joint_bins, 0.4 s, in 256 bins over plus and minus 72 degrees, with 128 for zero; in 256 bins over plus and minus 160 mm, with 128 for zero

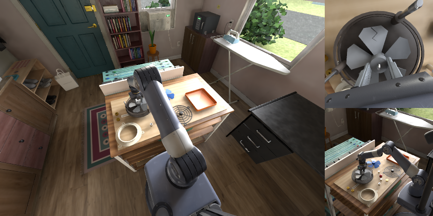R joints -8 64 56 0 60 0, 644 86 104, 0 0 -100, 15 -99 0, 42. Torso joints 578. Base. Head -22 52. Camera 12 126 796, 57 -23 -79, -37 -93 0

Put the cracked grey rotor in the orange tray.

128 127 127 128 130 128 85 128 128 128 128 128 128
